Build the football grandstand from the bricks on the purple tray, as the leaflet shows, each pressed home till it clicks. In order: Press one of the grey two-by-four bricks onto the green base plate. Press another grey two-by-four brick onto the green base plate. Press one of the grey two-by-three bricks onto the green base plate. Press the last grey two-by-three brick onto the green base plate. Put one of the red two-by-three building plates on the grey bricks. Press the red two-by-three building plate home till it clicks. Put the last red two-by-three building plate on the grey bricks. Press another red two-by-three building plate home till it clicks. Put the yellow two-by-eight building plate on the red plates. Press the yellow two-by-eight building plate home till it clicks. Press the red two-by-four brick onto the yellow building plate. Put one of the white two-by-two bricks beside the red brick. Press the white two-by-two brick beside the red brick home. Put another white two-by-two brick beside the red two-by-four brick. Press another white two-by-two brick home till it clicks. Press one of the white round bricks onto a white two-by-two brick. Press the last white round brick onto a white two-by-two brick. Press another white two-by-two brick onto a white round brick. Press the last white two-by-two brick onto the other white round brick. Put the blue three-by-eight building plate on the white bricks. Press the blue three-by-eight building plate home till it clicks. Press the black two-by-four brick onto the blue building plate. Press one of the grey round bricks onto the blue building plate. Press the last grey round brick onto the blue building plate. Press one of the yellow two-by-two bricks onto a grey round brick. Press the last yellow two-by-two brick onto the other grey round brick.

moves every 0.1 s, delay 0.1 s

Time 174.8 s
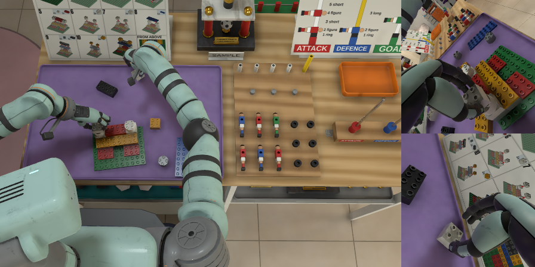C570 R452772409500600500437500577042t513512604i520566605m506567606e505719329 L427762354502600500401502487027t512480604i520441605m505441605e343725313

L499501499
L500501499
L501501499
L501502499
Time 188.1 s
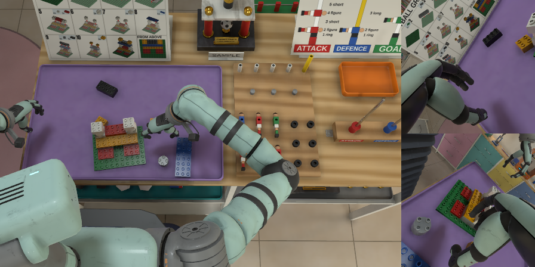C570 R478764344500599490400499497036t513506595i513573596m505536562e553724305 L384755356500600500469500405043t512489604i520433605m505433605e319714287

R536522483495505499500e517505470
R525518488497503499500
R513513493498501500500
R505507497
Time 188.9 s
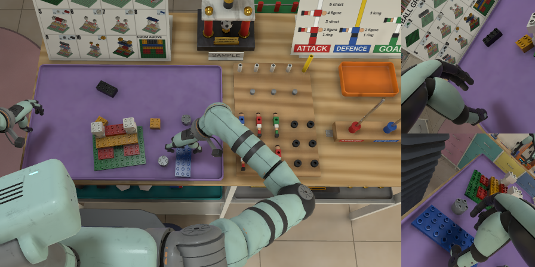C570 R492774338499599484400500503037t513505595i513573595m505536562e562726290 L384755356500600500469500405043t512489604i520433605m505433605e319714287

R500512500
R500517500500501500500
R500518500
R500515499
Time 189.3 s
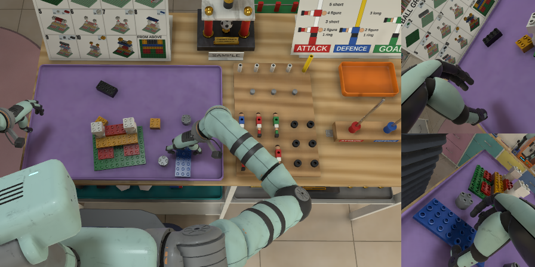C570 R492779338499599483400500504037t513505595i513573595m505536562e560729290 L384755356500600500469500405043t512489604i520433605m505433605e319714287

R500510499
R500504499
hold
Rt499500500 L500499499
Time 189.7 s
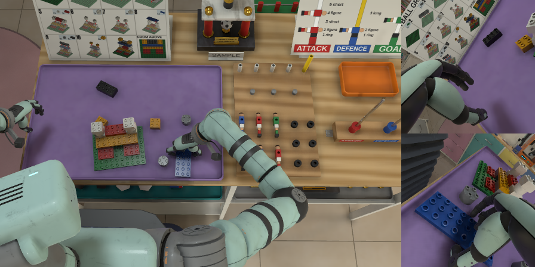C570 R492784338499599484400500504037t513505594i513573595m505536562e559731289 L384755356500600500469500405043t512489604i520433605m505433605e319714287

Rt499502498i500497497
Rt500505496i500495496
hold
Rt500506498i500496499
Rt500504499i501495500
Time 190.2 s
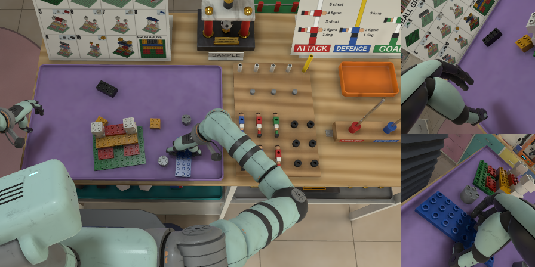C570 R492784338499599484400500504032t513508592i513569592m505536562e558731289 L384755356500600500469500405043t512489604i520433605m505433605e319714287

Rt500505500
Rt500502500i500499500
Rt500504500i500497499m500500498
Rt500504499m500500497
Rt500505499i500496499
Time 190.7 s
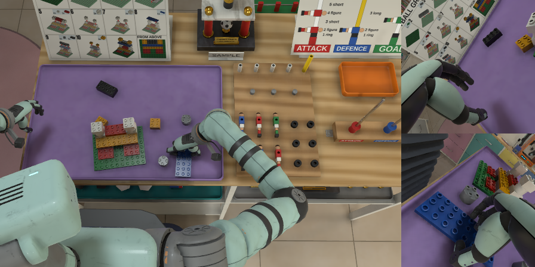C570 R492784338499599484400500504027t513512591i513566592m505536562e558731289 L384755356500600500469500405043t512489604i520433605m505433605e319714287

Rm500500497
Rt501505499i501495499m500500497
hold
R500499499m500500497
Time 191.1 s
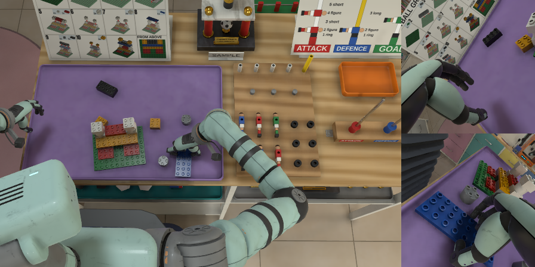C570 R492784338499599484400500504027t513512591i513566592m505536558e559731289 L384755356500600500469500405043t512489604i520433605m505433605e319714287

R500496499
R500491499
R500483499t499505499m500500498
R499477499
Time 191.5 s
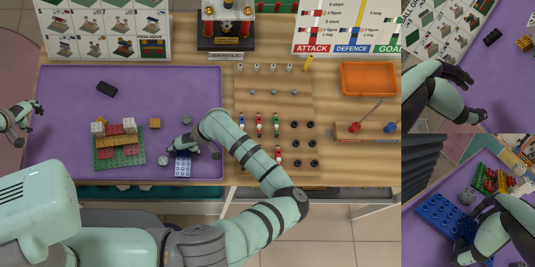C570 R492783338499599484400500504027t514513591i513567592m505536555e559730289 L384755356500600500469500405043t512489604i520433605m505433605e319714287

R494475501499505500500
R488477504498510500500t500505499m500501499
R483479505498513501500
R479481506498516501500
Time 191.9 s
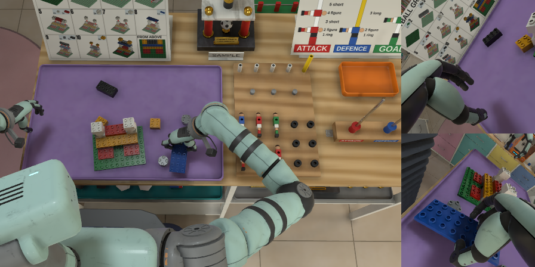C570 R488772339498598482401500514027t513513591i513567592m505537554e561726292 L384755356500600500470500405043t512489604i520433605m505433605e319714287

R478483506498518501500
R478485506498518502500
R478486506498518502500
R478487506499518501500
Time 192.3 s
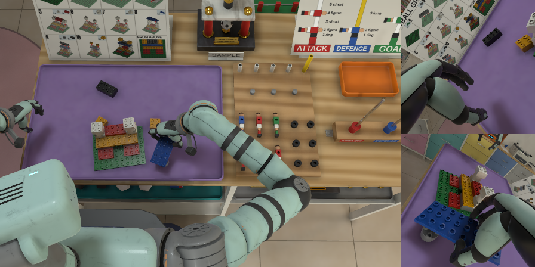C570 R478765343491598480409500540027t513513591i513567592m505537553e559725295 L384755356500600500469500405043t512489604i520433605m505433605e319714287

R478488506499518501500
R478488506498517502500e488508509
R478489506498517502500
R479490506499518502500
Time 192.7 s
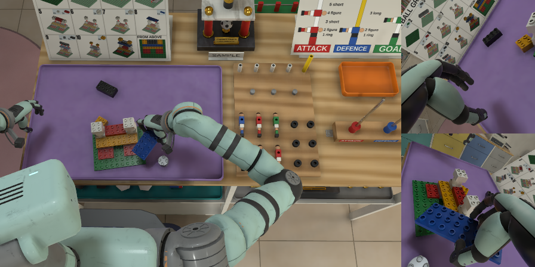C570 R468760346484597481423500564027t513513591i513567592m505537553e555727299 L384755356500600500470500405043t512489604i520433605m505433605e319714287

R479490506499518502500
R479491505499518502500
R478491505499518502500
R478492505499518502500
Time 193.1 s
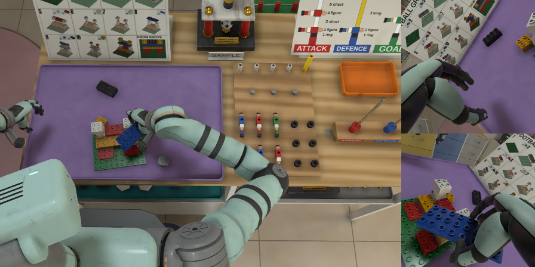C570 R458757349477596484443500582027t513513591i513567592m505537553e548730304 L384755356500600500470500405043t512489604i520433605m505433605e319714287

R478493506500517502500
R479494506500517502500
R480495505500517502500
R481497504500516502500
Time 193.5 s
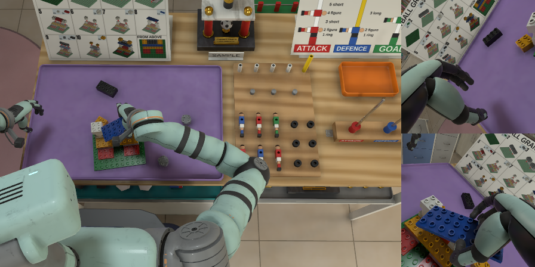C570 R448754353471595490467499595026t513513591i513566592m505537553e537734309 L383755356500600500470500405043t512489604i520433605m505433605e319714287

R485501503500513502500
R490504502500509501500
R495507500500505501500
R499508499
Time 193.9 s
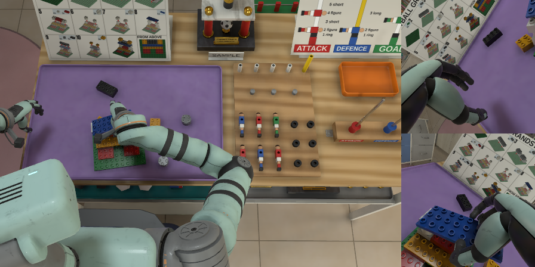C570 R441756354467594495484499599026t513513591i513566592m505537553e528738311 L383755356500600500469500405043t512489604i520433605m505433605e319714287

R500504499
R501500499501500500500
R501499499
hold
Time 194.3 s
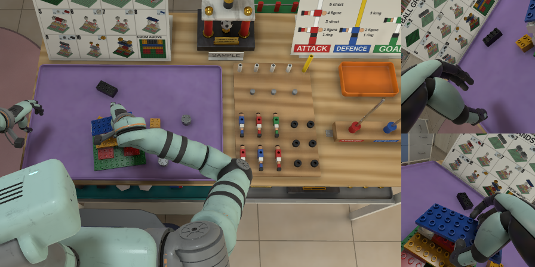C570 R441758354467594496485499599027t513513591i513567592m505537553e527739310 L383755356500600500469500405043t512489604i520433605m505433605e319714287

hold
R500499499500500502500
R500499498499500504500
R500500498499500504500
R500500498500500503500
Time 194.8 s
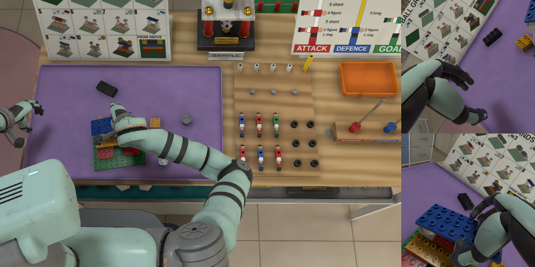C570 R441758354464593496485499599027t513513591i513567592m505537553e528740309 L383755356500600500469500405043t512489604i520433605m505433605e319714287

R501501499
R501502499
R501502499
R501502499
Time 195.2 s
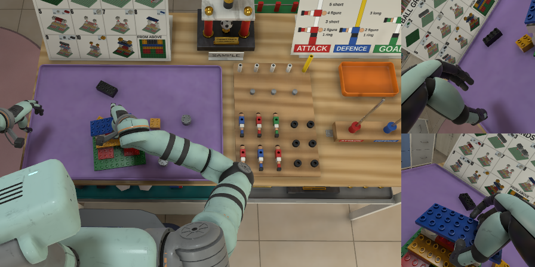C570 R441759354462592495485499599027t513513591i513567592m505537553e528741308 L383755356500600500469500405043t512489604i520433605m505433605e319714287

R501502499
R501503499
R501503499
R501502499
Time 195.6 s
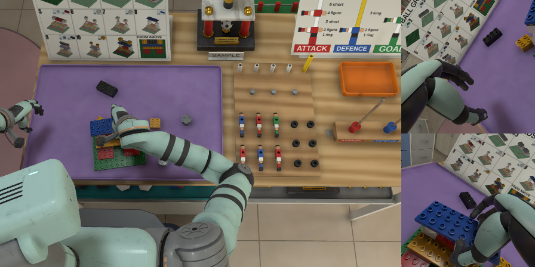C570 R441761354462592495485499599027t513513591i513567592m505537553e528741307 L383755356500600500469500405043t512489604i520433605m505433605e319714287

R501502499
R500502499
R500501499
hold
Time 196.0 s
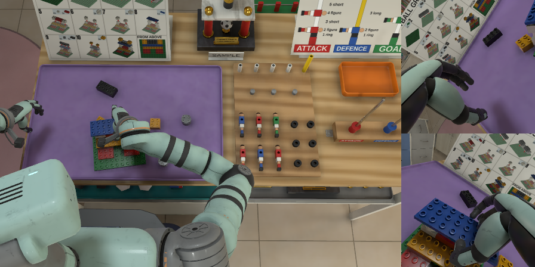C570 R441762354462592495485499599027t513513591i513567592m505537553e528742306 L383755356500600500469500405043t512489604i520433605m505433605e319714287

hold
R500498499t501502500i500497500
R500497499t500500501i500500501
R500496499t499499500i500501500
R501496499t498498500i500502500
